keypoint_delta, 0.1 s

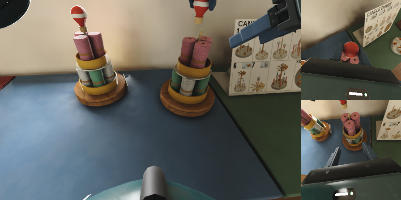R 196 90 270, -24 70 67, 95 1 32, 66. L 140 56 444, 44 71 55, 78 1 -62, 44. Base. Head 1 43. Camera 393, 0 68 73, 100 0 0

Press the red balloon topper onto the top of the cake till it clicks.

R500500500 L507505492499498499516499491 B500500500
